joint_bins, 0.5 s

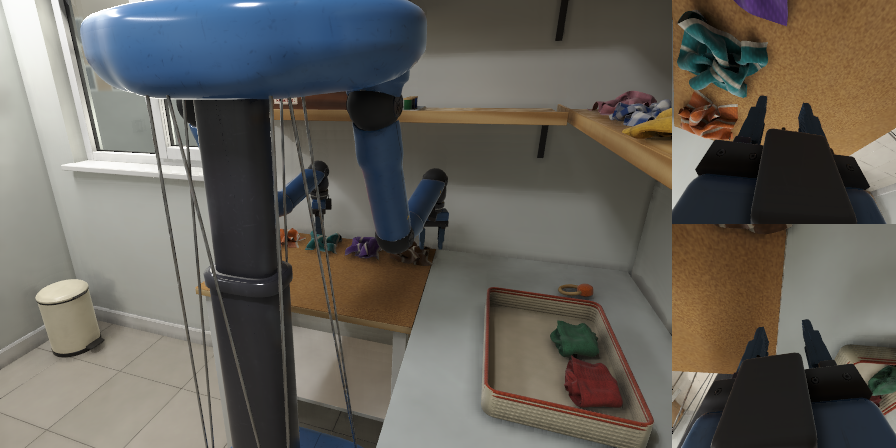R joints 12 15 96 0 -111 -28, 509 -309 918, 0 0 -100, 28 -96 0, 50. L joints -13 22 84 -2 -105 -59, 565 115 914, 4 3 -100, -94 -33 -5, 47. Torso joints 737. Base. Camera -774 -432 1460, 88 32 -35, 33 -94 -2

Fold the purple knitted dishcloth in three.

104 145 101 129 137 83 128 117 143 102 129 137 113 114 128 128 128 128
